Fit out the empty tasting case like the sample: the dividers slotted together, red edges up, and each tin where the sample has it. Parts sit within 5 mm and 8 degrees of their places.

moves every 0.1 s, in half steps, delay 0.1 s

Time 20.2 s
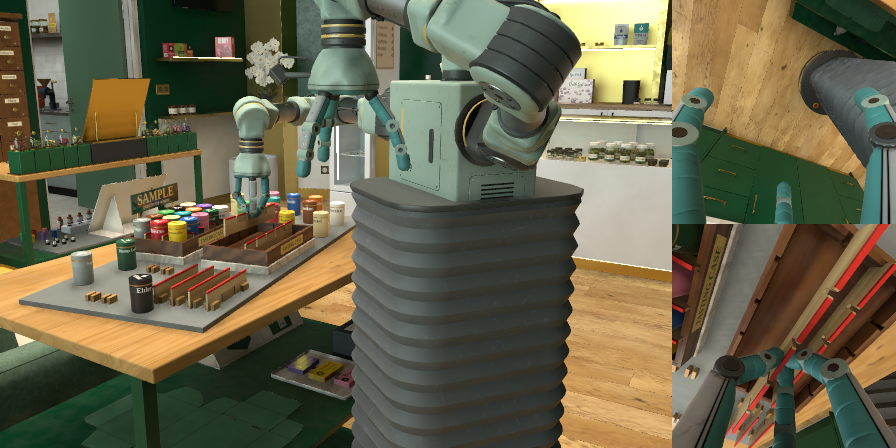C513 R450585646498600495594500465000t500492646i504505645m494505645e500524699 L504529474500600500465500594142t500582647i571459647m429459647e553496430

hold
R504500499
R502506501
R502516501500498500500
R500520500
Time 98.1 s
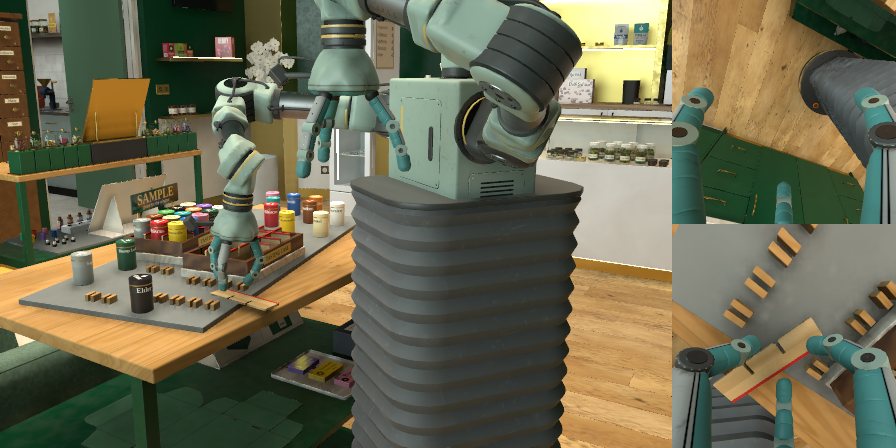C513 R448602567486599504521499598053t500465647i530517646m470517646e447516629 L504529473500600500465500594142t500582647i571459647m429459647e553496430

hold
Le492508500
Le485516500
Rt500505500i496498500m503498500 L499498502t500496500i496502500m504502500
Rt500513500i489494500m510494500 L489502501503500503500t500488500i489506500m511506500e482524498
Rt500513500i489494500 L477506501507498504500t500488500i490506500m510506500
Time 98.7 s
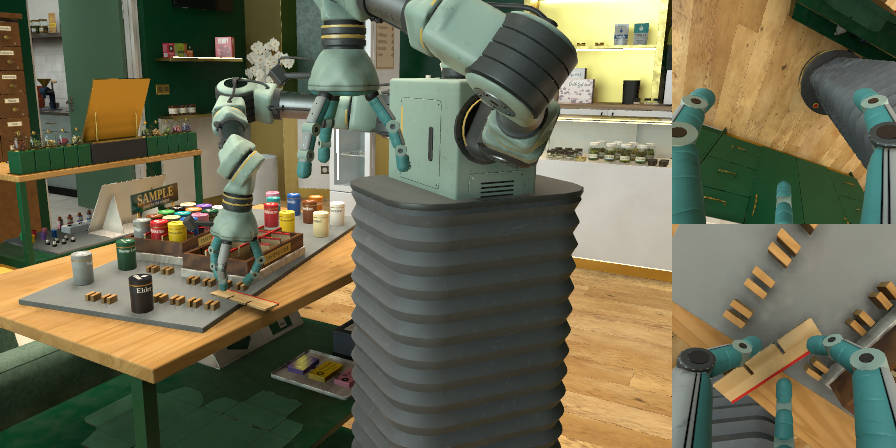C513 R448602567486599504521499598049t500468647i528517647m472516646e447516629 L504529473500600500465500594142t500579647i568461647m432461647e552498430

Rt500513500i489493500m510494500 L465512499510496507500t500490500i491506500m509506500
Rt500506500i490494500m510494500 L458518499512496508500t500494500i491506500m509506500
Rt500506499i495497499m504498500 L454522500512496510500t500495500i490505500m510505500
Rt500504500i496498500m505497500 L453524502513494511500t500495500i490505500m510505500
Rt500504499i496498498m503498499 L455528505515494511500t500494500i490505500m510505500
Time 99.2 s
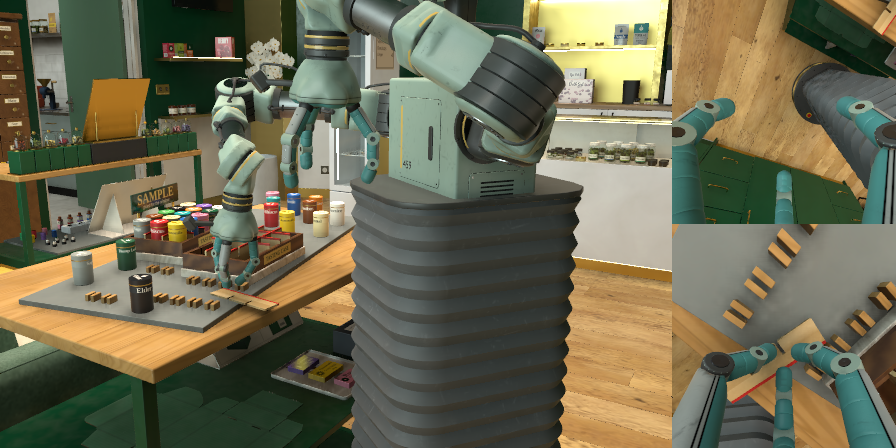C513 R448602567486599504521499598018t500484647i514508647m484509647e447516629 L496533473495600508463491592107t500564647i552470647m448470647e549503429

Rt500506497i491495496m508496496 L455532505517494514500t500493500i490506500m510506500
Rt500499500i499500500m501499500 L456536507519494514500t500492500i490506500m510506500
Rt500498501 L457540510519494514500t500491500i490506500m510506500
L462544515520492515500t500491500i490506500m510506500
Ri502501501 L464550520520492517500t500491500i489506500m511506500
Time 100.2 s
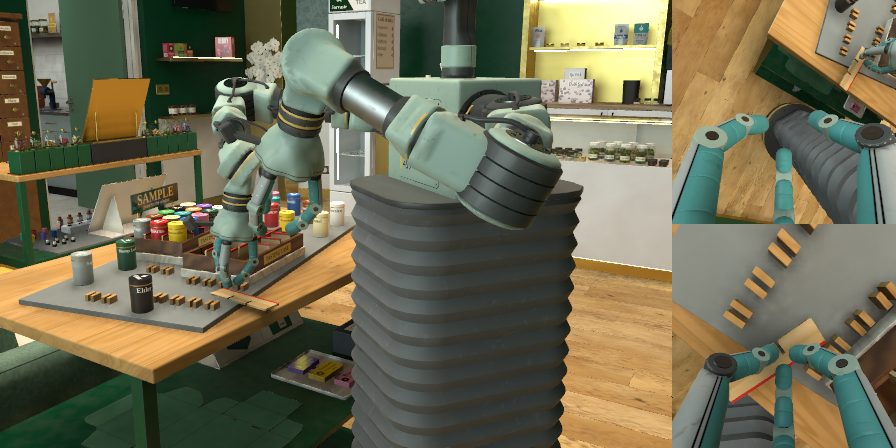C513 R448602567486599504521499598013t500485646i512507647m487507646e447516629 L479551479473591532460459582043t500537647i523487647m477487647e549527427

L493570542524492518500t500495499i497502499m503502499e530592505
L498574547526492519500t500494497i489507495m511507495
L501576551526492519500t500497500i499500500m501500500
R499496504 L506576554526492519500
R496496507499502497500 L509578557526490519500t500498501
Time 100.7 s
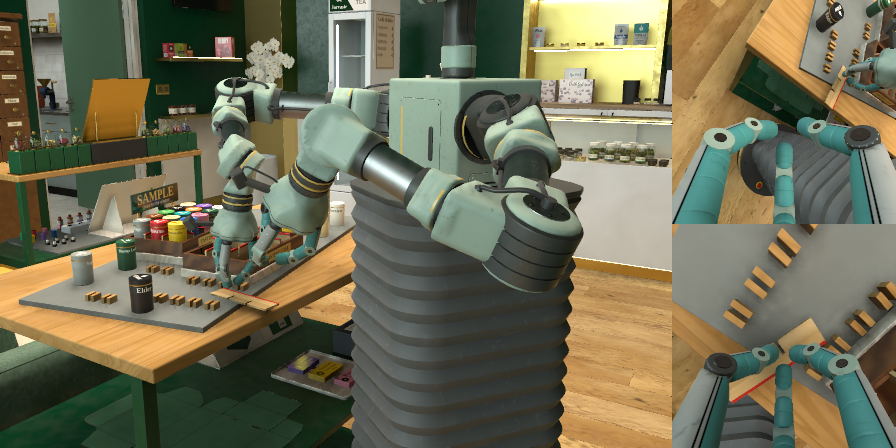C513 R448602567486599504521499598013t500485646i512507647m487507646e447516629 L477568489459578546462439569023t500523646i515491645m485491645e557545427

R488496513499504497500 L514578561526490519500t500497499i495503498m505503498
R480498517497506495500 L516576564528490519500t500489495i484509492m516509492
R474498521498506493500 L517574566527492521500t500498500i497502499m503502499
R472498523496506492500 L519572567525492520500t500502502i507496503m493496503
R469496524496506492500 L518570569525492520500t500505503
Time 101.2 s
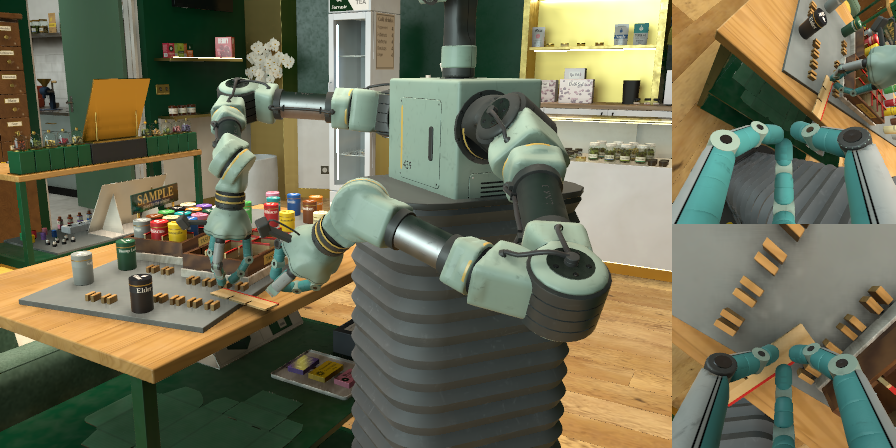C513 R445602569489599504523499597013t500485646i512507647m487507646e448516632 L479582500447564556467424555007t500516644i508495642m492495642e568562432

R469496526496508492500 L520568569526492519500
R469496526496508492500 L518566569526492519500
R469496526496508492500 L518562569524492518500
R471496525496508492500 L514558567524492518500
R471498525498508493500 L512554567522492515500
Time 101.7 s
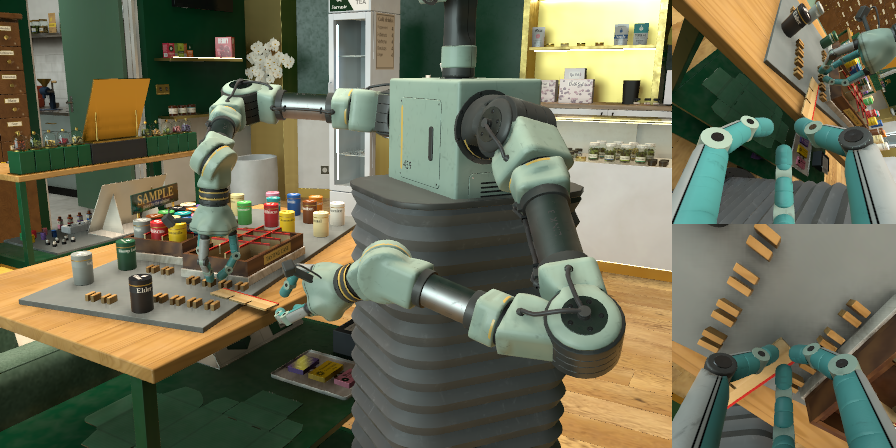C513 R437602574495600501529500596013t500485646i512507647m487507646e449517638 L482598516435543563477410537026t500521647i518490646m482490646e580579442

R474502521498506493500 L509548566522492515500
R478508516498504493500 L507544563522492515500
R486518510 L505538563520492515500
R494528505 L502536559520492515500
R501532503 L499530556519492514500
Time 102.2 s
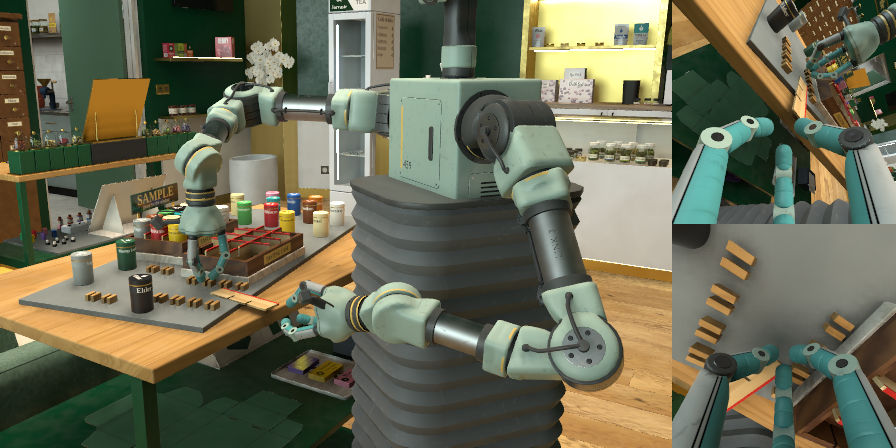C513 R433603578500600500532500595013t500485646i512507647m487507646e450519641 L483607529427524564486403521026t500521647i518490647m482489646e588593457

R504530501 L496526551519494514500
R502522501 L496520547517494512500
R502516501 L494518544515494511500
L493514542513494511500
L490510537513496511500
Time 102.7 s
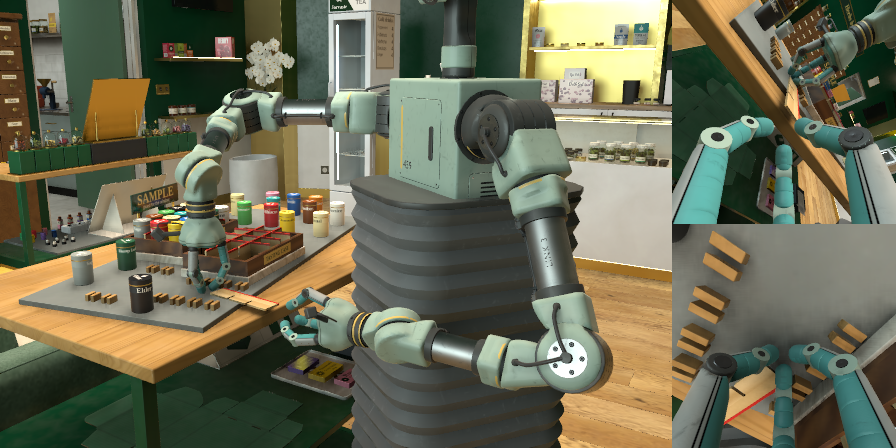C513 R433609578500600500532500595013t500486646i512507647m487507646e449522641 L482612540422509563494400508026t500521647i518490647m482489646e587599465

L490506532512496510500
R502500501500502500500 L489506528510498507500
Ri501500500 L494502519507498504500
L497500510
hold
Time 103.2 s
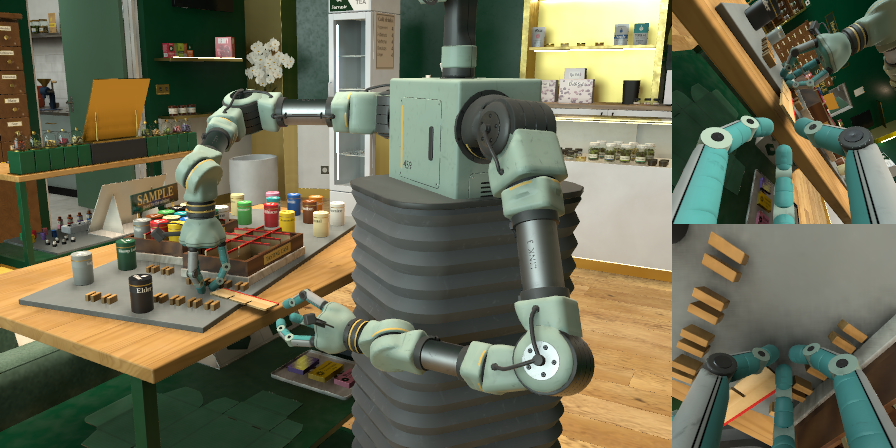C513 R433609578500600500533500594013t500486646i512507646m488507646e449523641 L479614546421500561500400500026t500521647i518490647m482489647e580601466

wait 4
Rm500501501 L504496501
L504494501
Ri501499501
hold
R502500501m499501500
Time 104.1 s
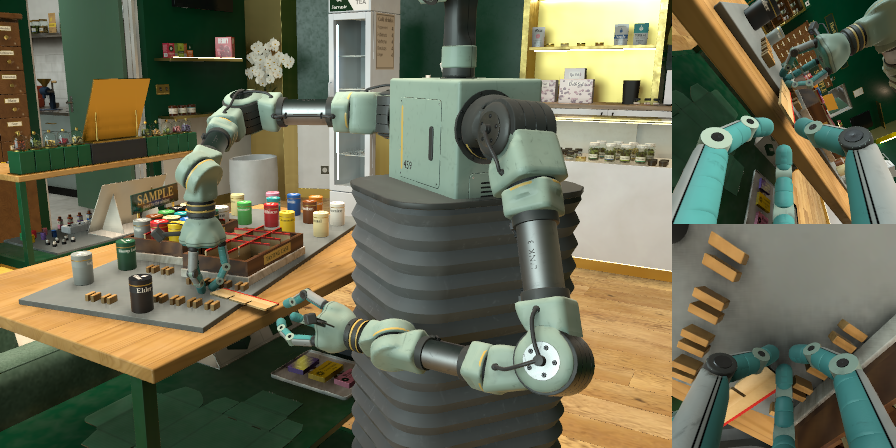C513 R433609578500600500533500594013t500486646i513507646m488507647e449523641 L479614546421500561500400500026t500521647i518490647m482489647e580601467

Ri501500500
Ri501500500
Ri501500500 L499498502
L497498503
L491498508
L486498512
L480498517
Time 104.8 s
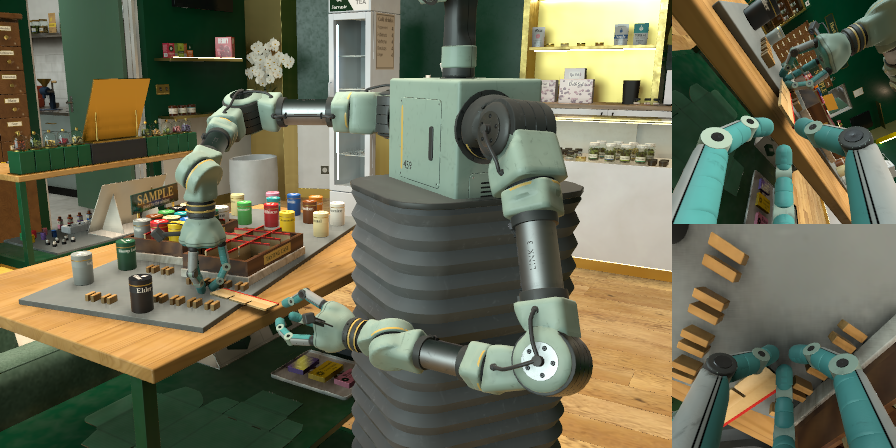C513 R433609578500600500533500594013t500486646i512507646m488507646e449523641 L479614546421500561500400500026t500521647i518490647m482489647e580601467

Rm499500501 L474498521
L472498523
L473498521
L478498518
R504500499 L486498512
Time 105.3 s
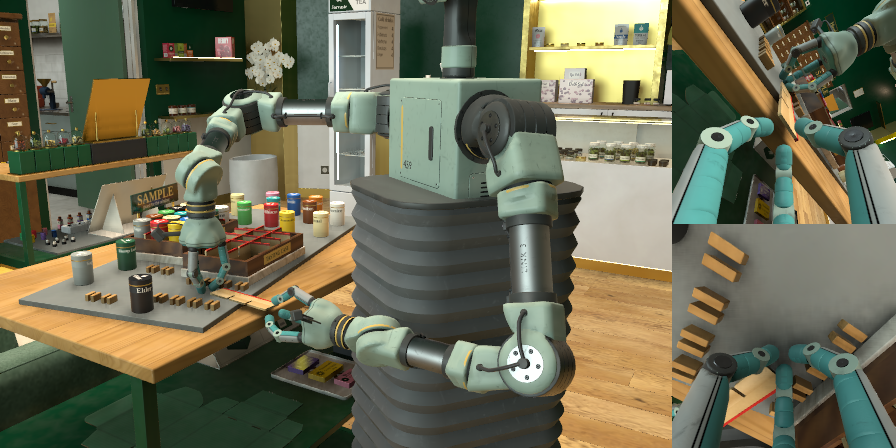C513 R433609578500600500533500594013t500486646i513507646m488507647e449523641 L473614551421500561500400500026t500521647i518490647m482489647e576605473

R508500496 L491498508
R510500495
R513500492t500499501
R516500488i499500500
R519502487t500501500i497500500m498500501
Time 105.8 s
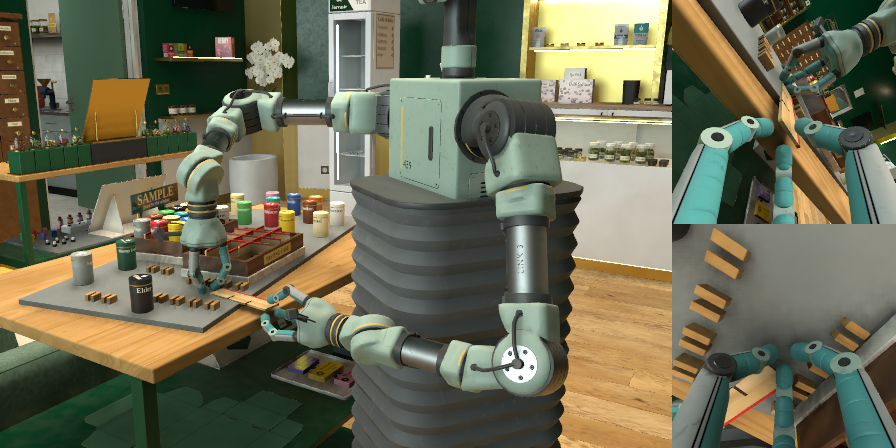C513 R433609577500600500533500594014t500485647i515508647m488507647e449523640 L471614552421500561500400500025t500521647i518490646m482489647e575606475

R521502486t500500499
R521502488i496499500
R521502488i495499499m499500500 Li501500501
R518504489i494498498m500500499
Rt500500501 Li502499501
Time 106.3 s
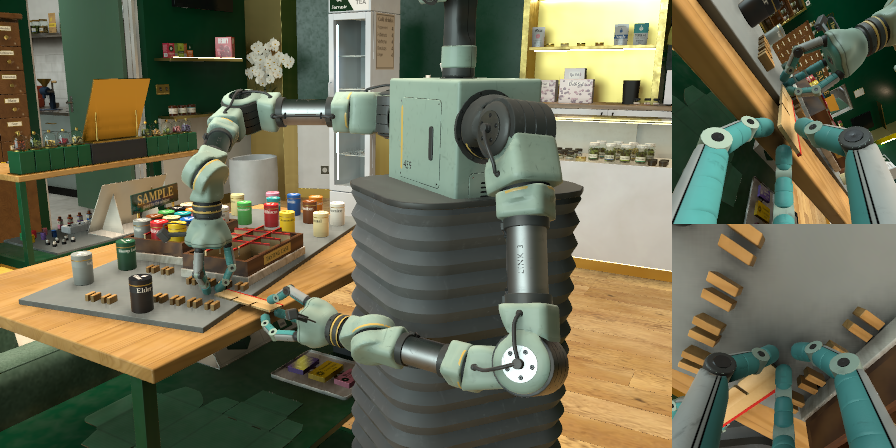C513 R436609575499600500533500594015t500485646i515508648m487507647e449523639 L471614552421500561500400500025t500521647i517490646m482489646e575606475

R510502495i495499499
Ri496499498
Ri497499499
Ri501500500m499500501
Ri503500501
Rm498500501 Li503499501
Rt500499500i502501501
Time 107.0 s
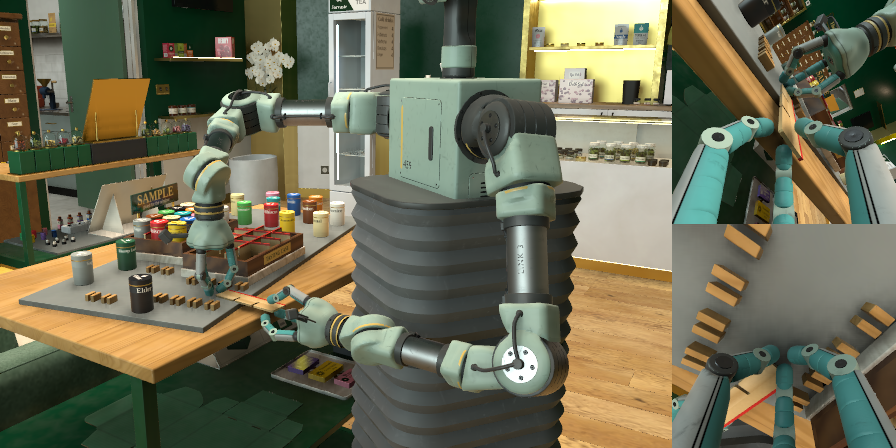C513 R437609574500600500533500594011t500486647i512507646m489507646e449523638 L471614552421500561500400500025t500521647i518490647m482489647e575606475

hold
Rt500498500
Rm497500501
Rt500500501 Le488496492
Rt500501500 Le482492484
Rm496501502 Le470486474
Lt500495500i497502500m504503500e466482468
L501496503i496502500e469484473
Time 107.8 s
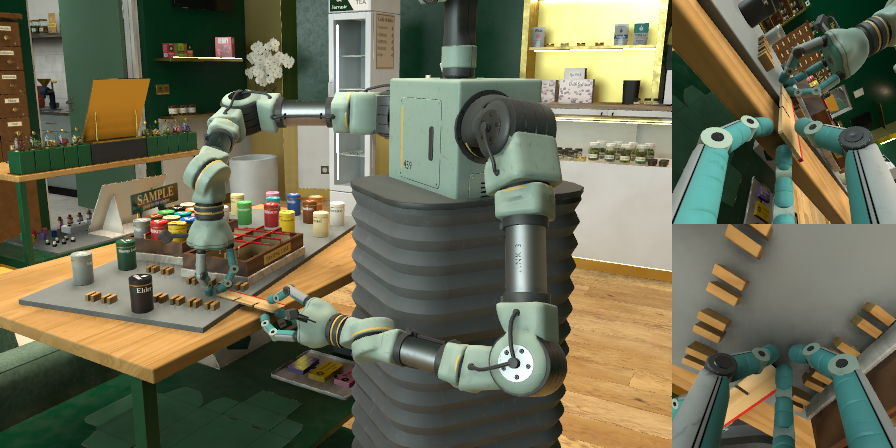C513 R437609574500600500533500594012t500486646i512507647m488507646e449523638 L471614552421500561500400500026t500521647i518490647m482490647e573605473

Lt500495500i496503500m504503500e476488482
Lt500495500i496503500m505502500
Lt500495500i496502500m505502500
Lt500499500i496502500m505502500
Lt500501500i496502500m505503500
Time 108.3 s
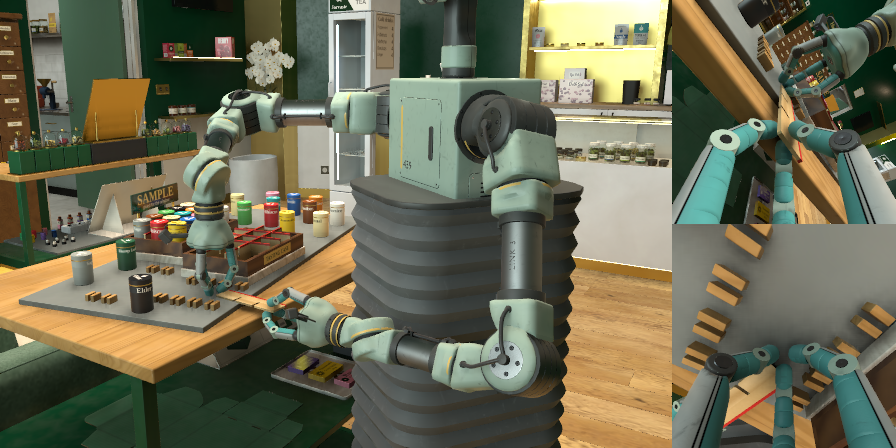C513 R437609574500600500533500594012t500486646i512507647m488507646e449523638 L471614552421500561500400500011t500514647i512493647m489493647e569602469

Li496503500m505503500
Rm496501502 Li495503500m505503500
Li495503500
Ri501501500 Lt500496498i496502498m504502498
Lt500486493i485508489m516509488
Lt500478488i475514479m526515478
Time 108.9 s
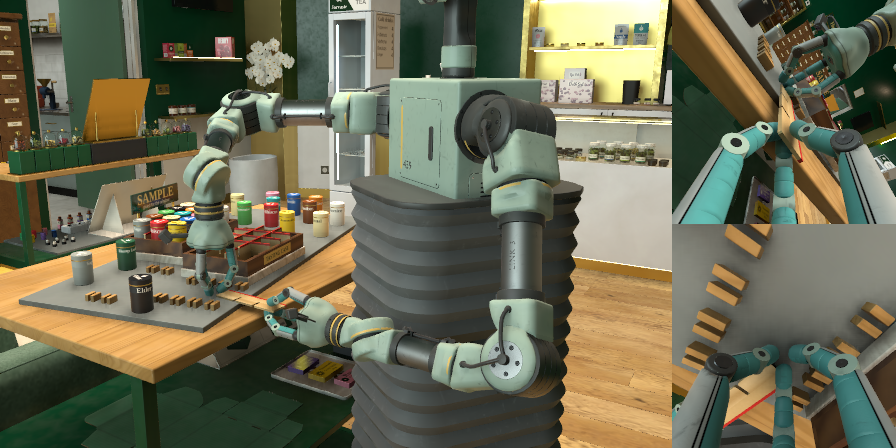C513 R437609574500600500533500594012t500486646i512507647m488507647e449523638 L471614552421500561500400500004t500515647i507496648m494496648e569602469

Ri500499500m496502501 Lt500475485i471516474m529517473
Li472515475
L503496499m529516474
hold
Rm497502502
L503496499
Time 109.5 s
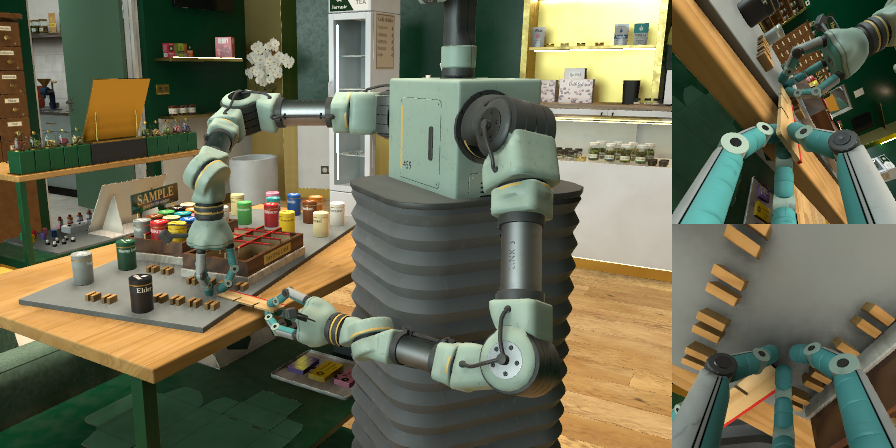C513 R437609574500600500533500594013t500486646i513507647m487507646e449523638 L471614552421500561500400500000t500511646i506497645m496498646e569603469

hold
R504500501
R501496503m497503502
R499492504
R499486504
R499480504m499502501
R501468503m502499499 L502494501
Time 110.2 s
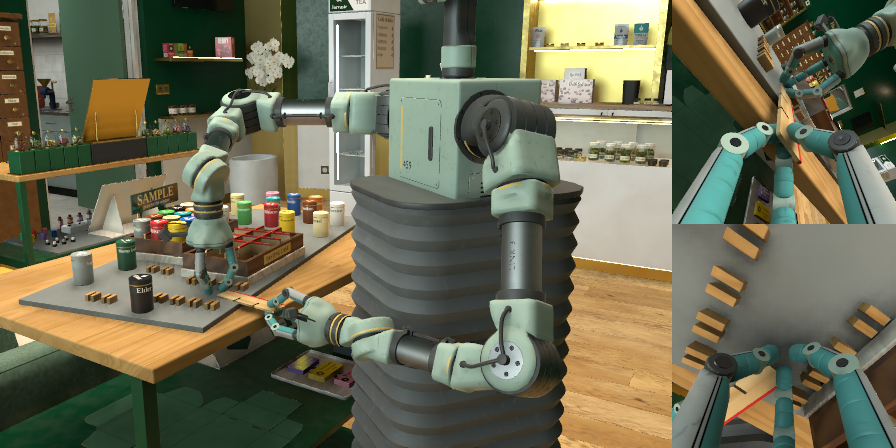C513 R437608575500600500533500594015t500486646i513507647m485509648e449522638 L471613552421500561500400500000t500511646i506497645m496497646e569602469

R501458503m503498498 L502492501
R502450501 L502490501
R500446500 L502488501
R500444500 L502482501
R504446499500502500500 L502478501503500497500
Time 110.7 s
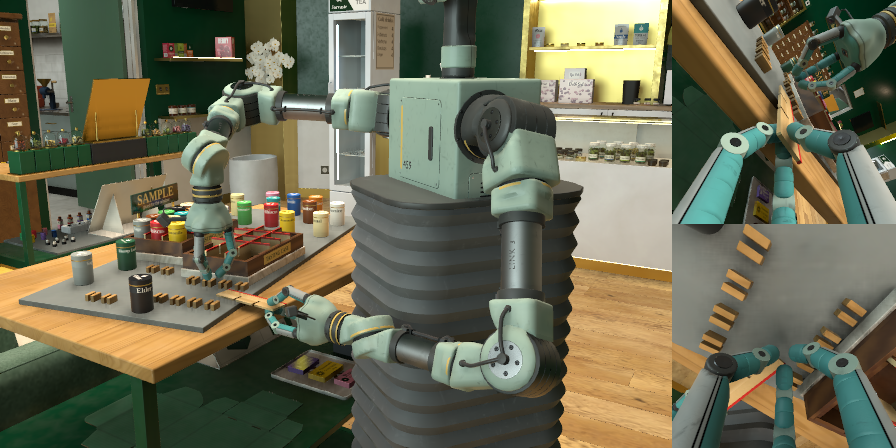C513 R437600575500600500533500594013t500486646i513507647m487508647e449518640 L471612552421500561500400500000t500511646i506497645m496497646e569602469

R514448496500508500500 L501474503511500491500
R524452491500512500500 L499472502519500485500
R531454487500516500500 L499468504525500481500
R532456485500516500500 L496468505528500477500
R532456485500518500500 L494468506531500476500
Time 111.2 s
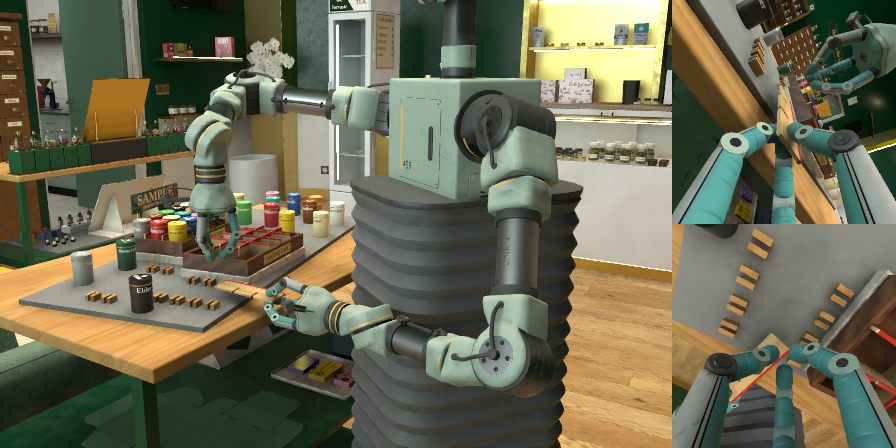C513 R440590573500600500539500592013t500486646i513507647m487508647e450512641 L471607552421500561492401489000t500511646i506497645m496497646e565600465

R531456487502518501500 L491472508533500475500
R533456487502518501500 L491476508533500475500
R531460487500518500500 L493478510533500475500
R530472484500520500500 L491480510534500473500
R526484485500522500500 L491482510536500473500
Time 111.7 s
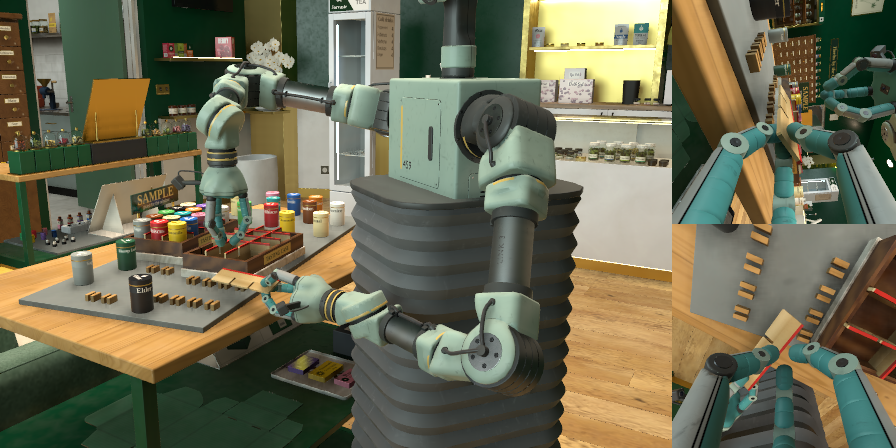C513 R446581571500600500551500586013t500486646i513507647m487508647e450507639 L469602554421500561474409466000t500511646i506497645m496497646e561598464

R521496488500520500500 L489482509536500472500
R513500493500516500500 L489484509536500472500
R507500498500510500500 L488484511536500472500
L490486512536500472500
L491486510536500473500
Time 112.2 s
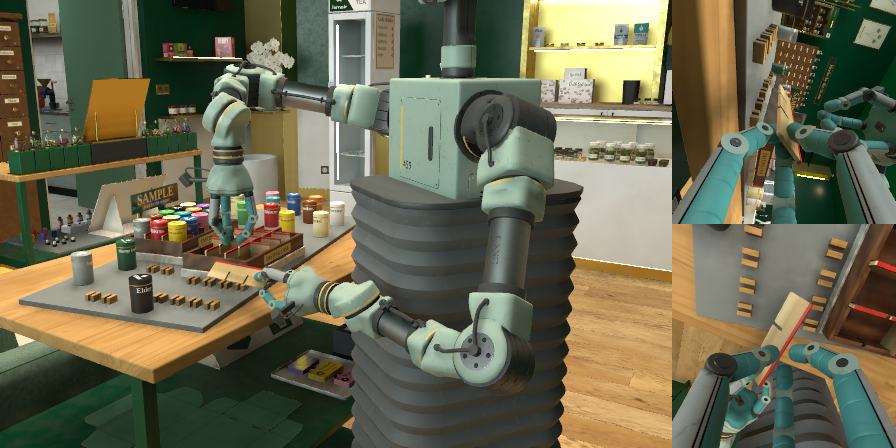C513 R449580569500600500561500579013t500486646i513507647m487508647e450507637 L466600556421500561459426447000t500511646i506497645m496497646e559599466

L491488510536500473500
L491488508536500473500
L493490508534500471500
L494490506534500473500
L496490505534500473500
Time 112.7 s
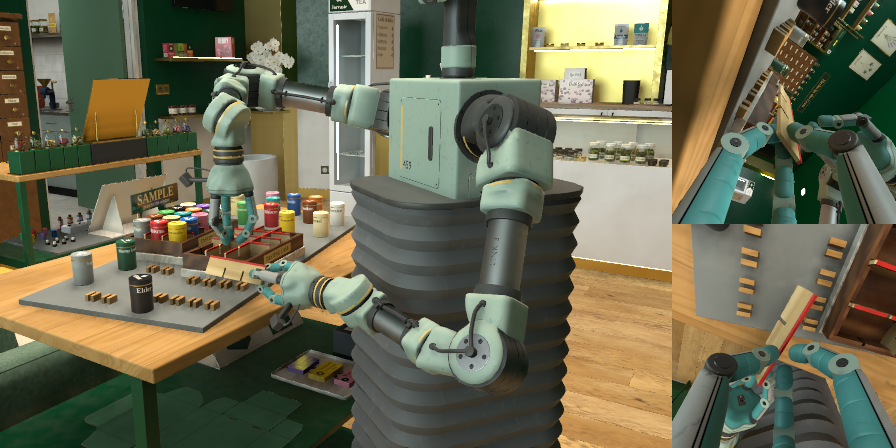C513 R449580569500600500561500579013t500486646i513507647m487508647e450507637 L464598558421500561446452430000t500511646i506497645m496497646e558601469

L497490503533500475500
L499492502531500474500
L501494503531500476500
L502496501530500478500
L502496501528500477500
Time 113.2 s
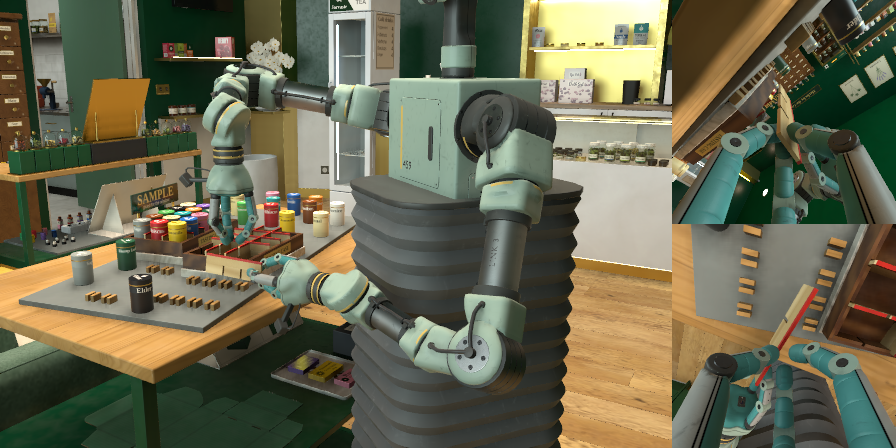C513 R449580569500600500561500579013t500486646i513507647m487508647e450507637 L463596558421500561440483422000t500511646i506497645m496497646e557602471

L502496501522500482500
L502496501514500488500
R503498499
hold
hold
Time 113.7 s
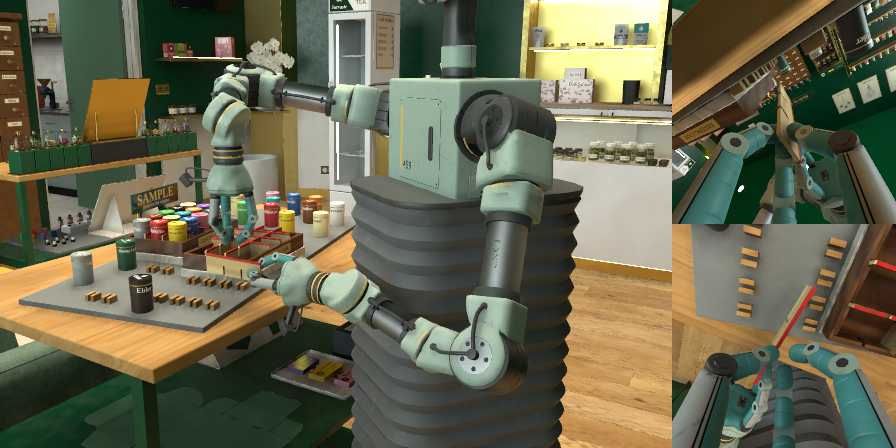C513 R449581569500600500561500579013t500486646i513507647m487508647e450507637 L463596558421500561439500421000t500511646i506497645m496497646e558603472

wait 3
R503498499
hold
hold
R504500499t500496500i503502500m497501500
R504502499498500499500
R504510499497500497500
R504516499495500496500
R504524499495500496500
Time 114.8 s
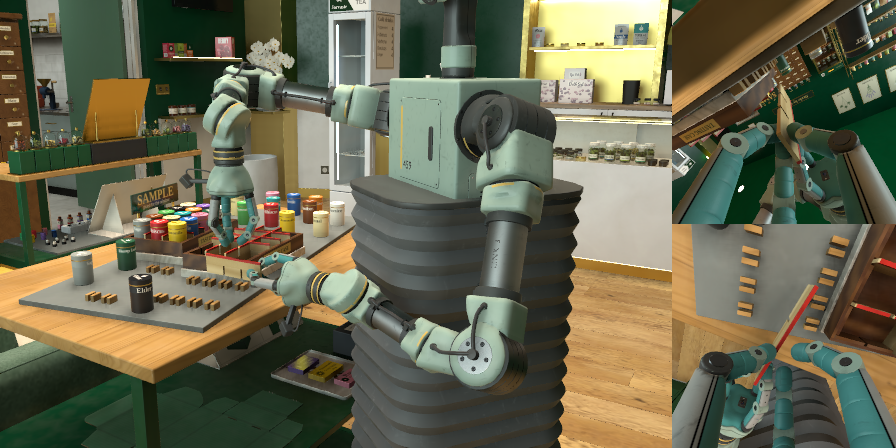C513 R449581568500600499561500579019t500482646i515508647m485509647e450508637 L463596558421500561439500421000t500511646i506497645m496497646e558603472

R504526499495500496500
R503528499
R503530499e497518497
R503528499498500499500e497514495
R504524499
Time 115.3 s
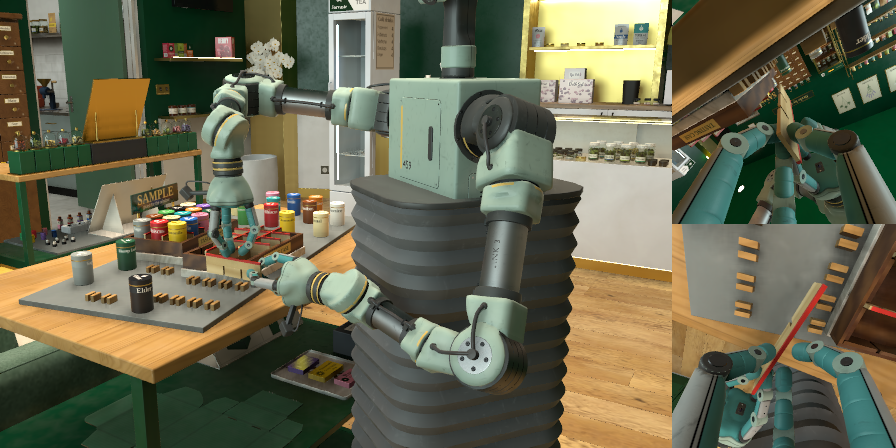C513 R450587568503600497561501579020t500482646i516509647m484509647e449513639 L463596558421500561439500421000t500511646i506497645m496497646e558603472

R504516499
R503510499
R503504499
hold
hold
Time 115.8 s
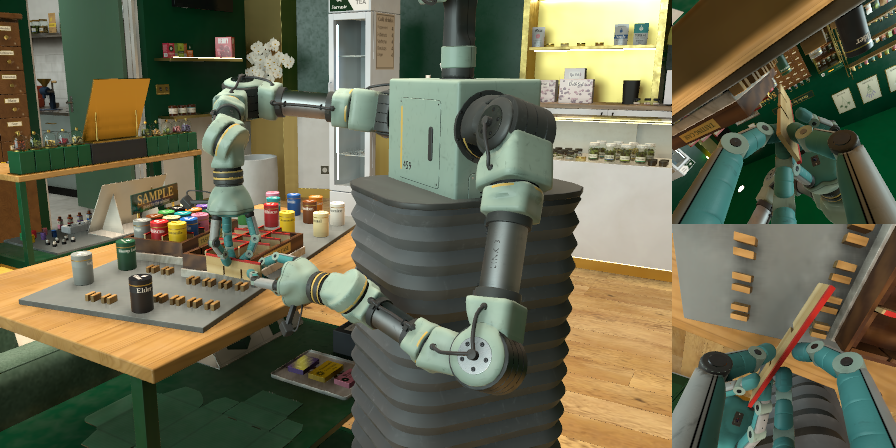C513 R450591568503600496561501579020t500482646i516509647m484509647e449515638 L463596559421500561439500421000t500511646i506497645m496497646e558603472

hold
R502498501t500505500i495498500m504498500
hold
Rt500505500i495498500m504498500
Rt500505500i495497500m505497500
R502498501t500505500i495497500
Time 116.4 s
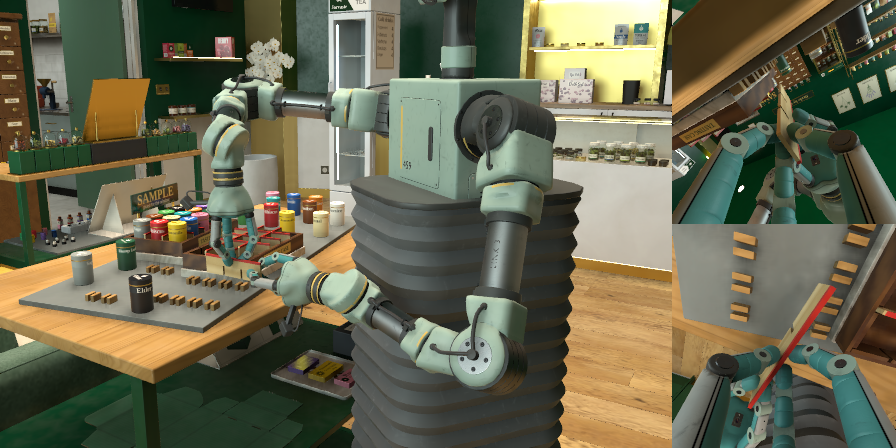C513 R450591568503600496561501579010t500487646i511507647m488507647e449515638 L463596558421500561439500421000t500511646i506497645m496497646e558603472

Rt500499500i495497500m505497500
Rt500499499i495496499m500500499
Rt500507497i493495496m507496496
Rt500518491i484490488m517489488
Rt500526485i475484478m527484478
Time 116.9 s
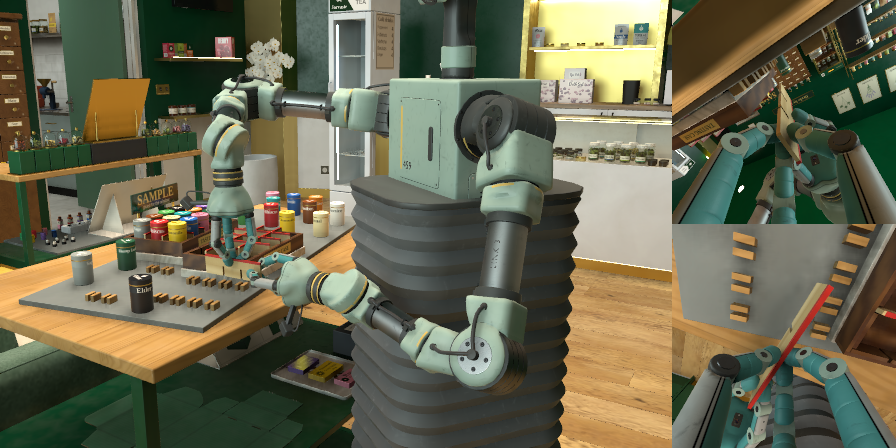C513 R450592568503600496561501579002t500489647i506505647m493505646e449515638 L463596558421500561439500421000t500511646i506497645m496497646e558603472

Rt500526483i474482475m528483475
Rm527483476
Rt500524484i473483475
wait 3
Lt500488494i485509490m516509489
Lt500500499i499500500m501500500
Lt500501500i501499500m499499500
Lt500502500i502499500m498499500
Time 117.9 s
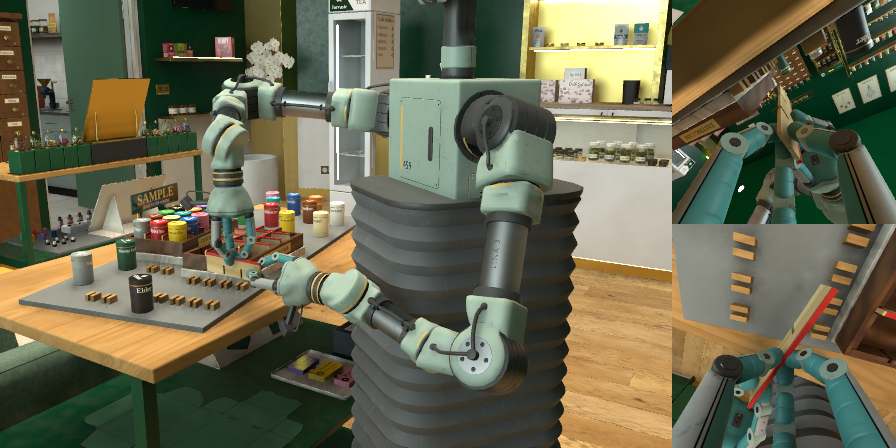C513 R450592568503600496561501579000t500491646i504505646m494505645e449515638 L463596558421500561439500421002t500513646i507496646m495496647e558603472

Lt500503500i502499499m497499499
Lt500508500i508496500m490495500
Lt500509500i509495500m489494500
Lt500505500
Lt500500501i505497500
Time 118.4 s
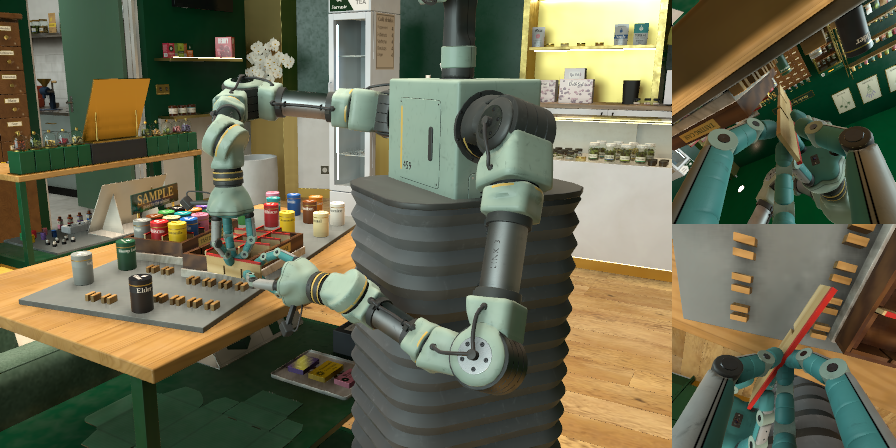C513 R450592568503600496561501579000t500491646i504505646m494505645e449515638 L463596558421500561439500421022t500522646i515492646m485491646e558603472

Lt500498500
Lt500499500
L505496497
L510496495i500500501
L516498488
L524498483
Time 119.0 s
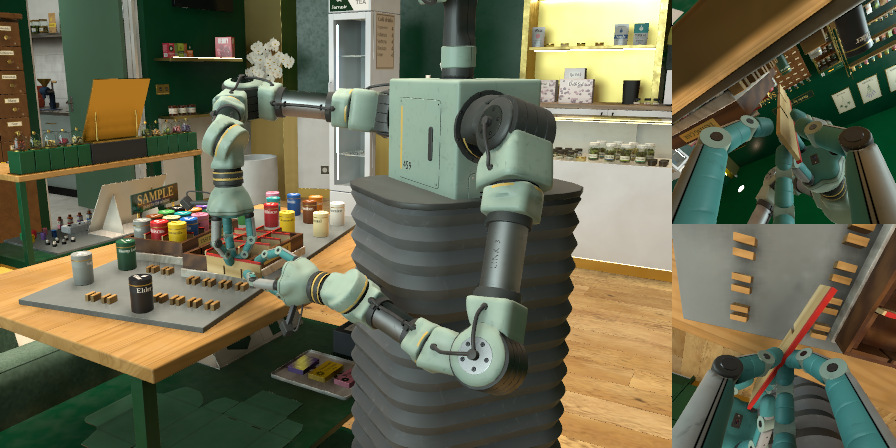C513 R450592568503600496561501579000t500491646i504505646m494505645e449515638 L463596558421500561439500421026t500521647i518490646m482489647e559603472

L531498476
L536496473
L539498470
R501494503 L524502457497500495500
R501488509 L490512438488500484500
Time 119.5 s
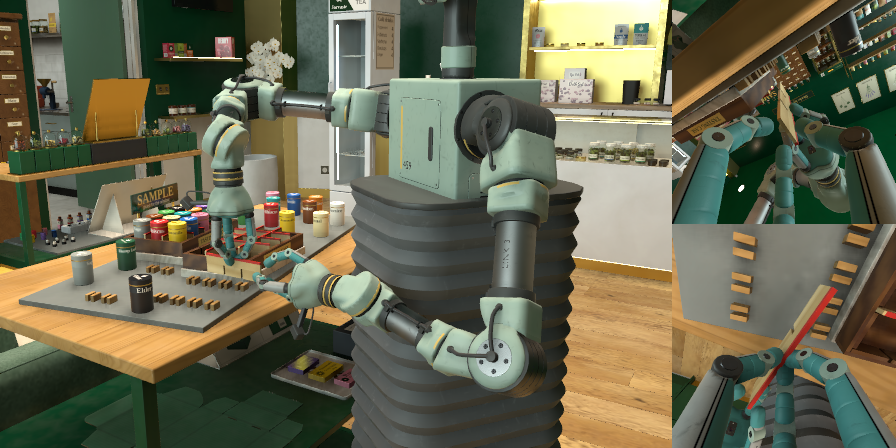C513 R450592568503600496561501579000t500491646i504505646m494505645e449515638 L469596554421500561439500421026t500521647i518490647m482489647e565602468

R497474524501496503500 L459514418481500475500
R493462542501492503500 L444512405476500469500
R490454560503488503500 L446506397475500467500
R489452574504486501500 L454496393473500466500
R488458584504486501500 L462486394473500466500
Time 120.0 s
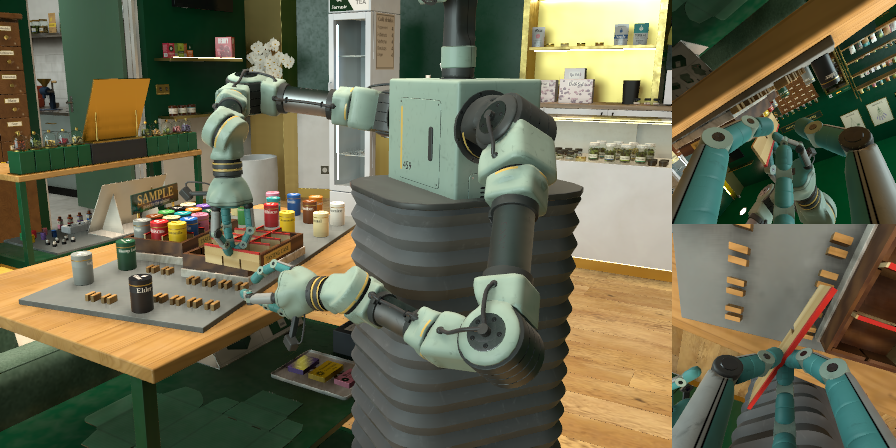C513 R448587574502600497558501581000t500491646i504505646m494505645e451511644 L463599537422520560439500421026t500521647i518490647m482489647e555585450

R486472592502484501500 L470476394473500466500
R484486598502484501500 L481468395475500467500
R481494599501482503500 L488460398474500469500
R483498595501484503500 L495454402474500469500
R484502589503484503500 L504448409474500469500
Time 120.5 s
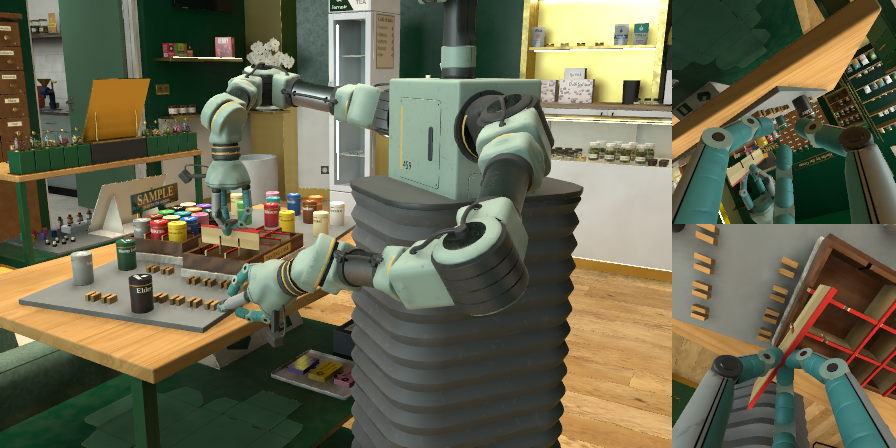C513 R445581592501600499549501587000t500491646i504505646m494505645e459508661 L457596515431548554439500421026t500521647i518490647m482489647e544551433

R487506575503486503500 L512442416474500469500
R491508556503490503500 L518440424474500469500e490334497
R496508532 L524436430476500469500e501360504
R500504515502498501500 L529436436476500469500e511392506
L534434444478500470500
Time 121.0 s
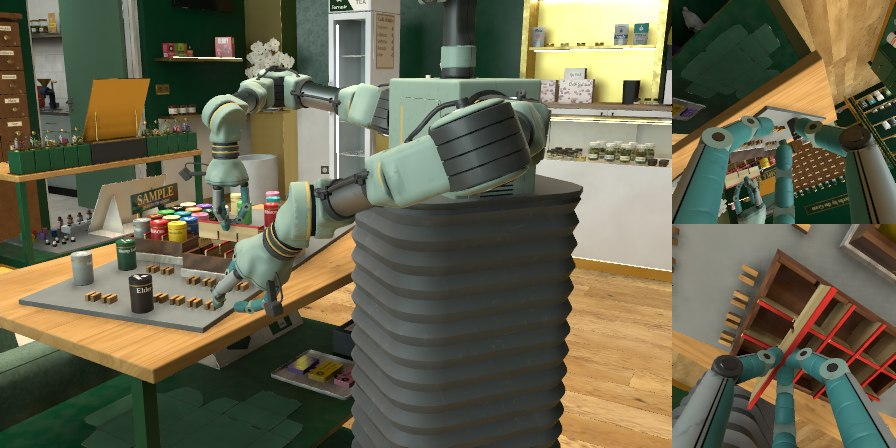C513 R442583607500600500541500591000t500491646i504505646m494505645e466509672 L460586497444571542439500421026t500521647i518490647m482489647e542517429

L541434450478500470500
L545434456478502470500
L548432461478502470500e516440509
L549432465478500470500e514450509
L549432469479500473500e511450512
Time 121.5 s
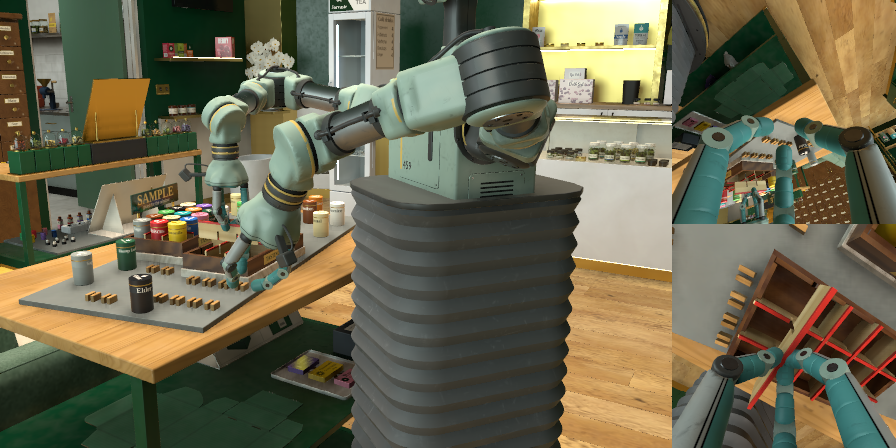C513 R441583608500600500540500592000t500491646i504505646m494505645e466510672 L468573485461587530439500421026t500521647i518490647m482489647e547500430

L553432473479500473500
L554432475481500475500
L555434478481500475500
L555434479481500475500e507458517
L555436484481500475500
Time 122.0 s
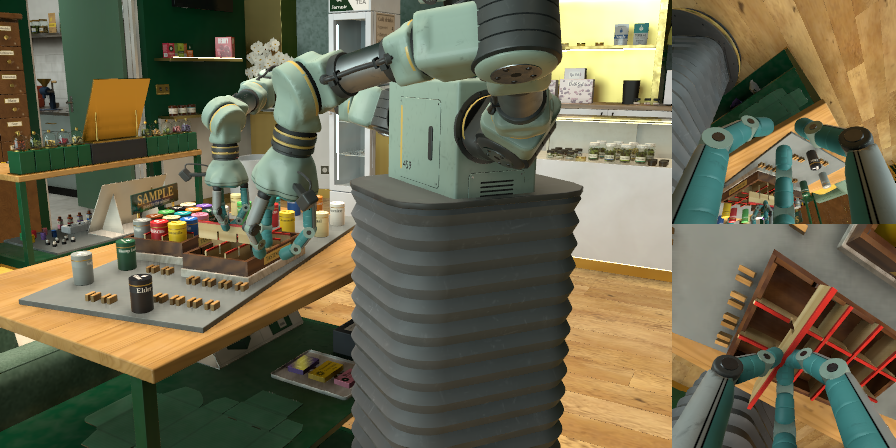C513 R441583608500600500540500592000t500491646i504505646m494505645e466509672 L479560479478596517439500421026t500521647i518490647m482489647e551488433

L555436484483500476500
L555438486482500478500
L557438486484500478500e510458520
L547450492486500483500e506472514
L529468494e500490506
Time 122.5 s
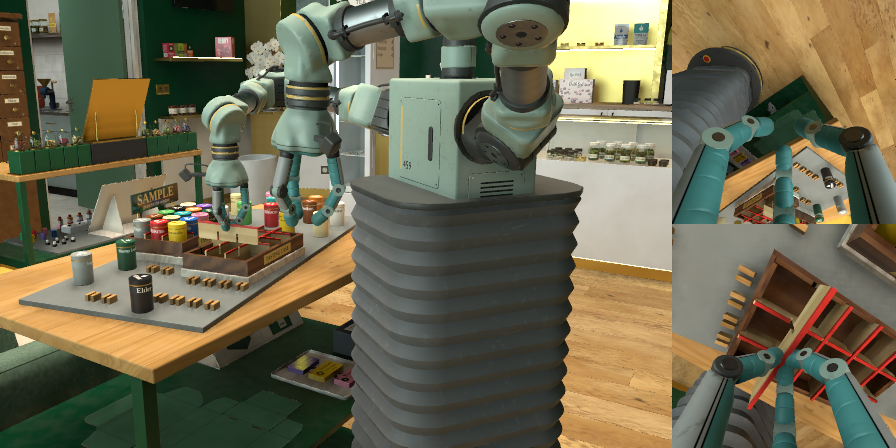C513 R441583608500600500540500592000t500491646i504505646m494505645e466510672 L491547475495600504439500421026t500521647i518490647m482489647e554478437

hold
L505496497499500497500
L503500499
hold
R502502501
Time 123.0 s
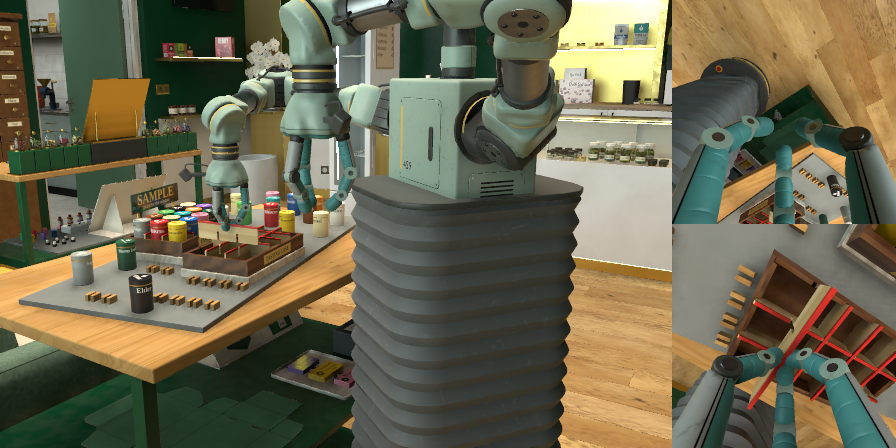C513 R441583607500600500540500592000t500491646i504505646m494505645e466510672 L495543474500600500439500421026t500521647i518490647m482489647e555477438

R502510501500498500500
R502516501
R503518499
R503518499500498500500
R503520499
